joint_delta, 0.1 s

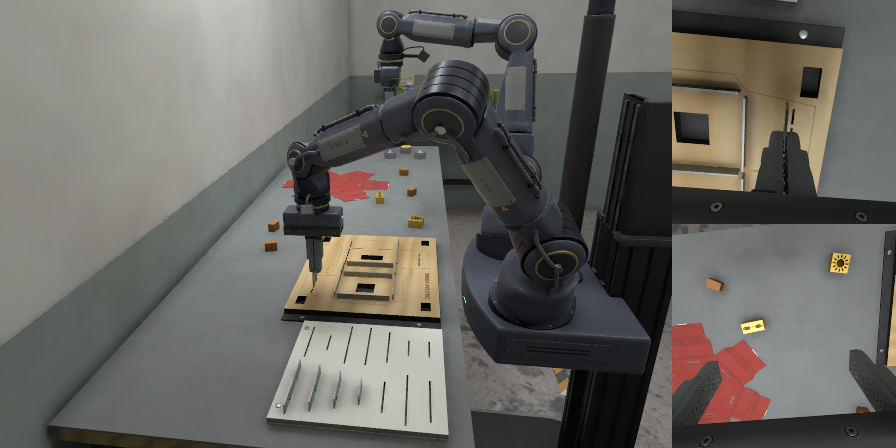R joints -14 1 -19 79 -20 97 -8, 373 -362 276, 0 0 -100, 0 100 0, 110. L joints 7 33 25 93 -36 67 -56, 487 165 55, 0 1 -100, 100 1 0, 1. Torso joints 458. Base. Camera 282 1065 512, 16 -91 -37, -99 -16 -3

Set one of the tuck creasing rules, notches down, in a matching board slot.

R500500500500500500500500 L483532492491487481522499 B500500500
